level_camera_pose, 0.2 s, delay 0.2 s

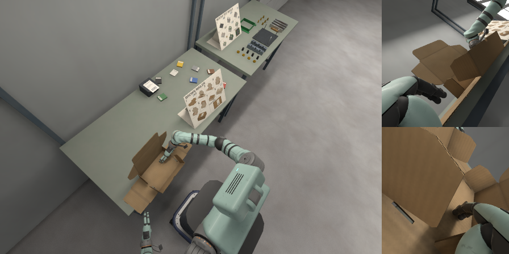R -24 1265 453, -8 100 5, -63 -1 -78, 81, tips 12 -28 92, 17 105 93, 3 108 93. L -120 1259 44, -14 69 71, 11 72 -68, 80, tips 13 7 104, 18 -85 106, 3 -86 106. Base. Camera 2045, 10 87 48, 99 -11 0
R494816363492600505437499422081t500500500i500500500m500500500 L470815261486569571511572432080t500500500i500500500m500500500 B500500500

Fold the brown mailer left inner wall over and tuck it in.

R494818363493600505437499422081t500506504i500498501m500497501 L467832262482564575515577438080
